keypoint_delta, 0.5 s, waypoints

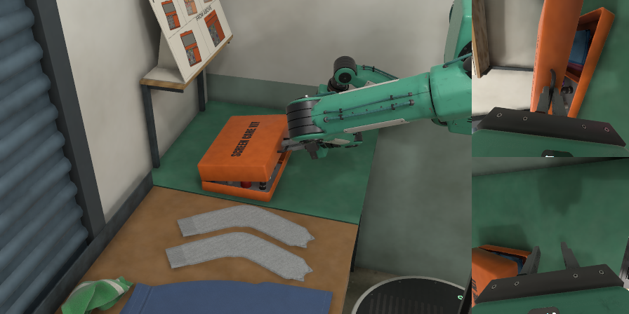R 287 889 1573, -21 95 23, 97 23 -9, 43. L 137 884 1386, -88 38 30, 36 93 -12, 8. Base. Camera 999, -2 55 83, 100 3 0

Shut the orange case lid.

R500500500 L504513498498494501502503500 B500500500
